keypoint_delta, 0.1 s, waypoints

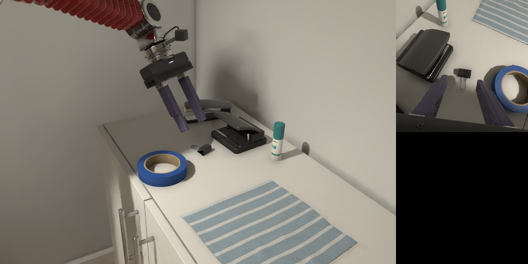R -14 437 860, 44 84 -33, -62 1 -79, 57. Camera 1288, 0 48 88, 100 0 0

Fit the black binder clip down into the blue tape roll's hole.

R515530480493500491507500509
